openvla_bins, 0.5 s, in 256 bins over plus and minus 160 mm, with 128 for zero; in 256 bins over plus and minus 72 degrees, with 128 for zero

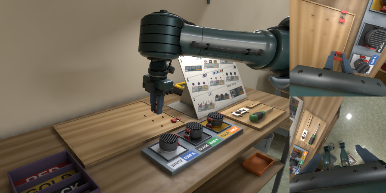R 712 -171 831, -2 93 37, 100 4 -7, 110. L 43 47 830, -2 93 38, 63 31 -71, 21. Base. Camera 447, 1 -93 -37

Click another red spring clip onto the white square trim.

128 128 128 128 128 128 255 129 164 44 128 128 128 0 128 128 128
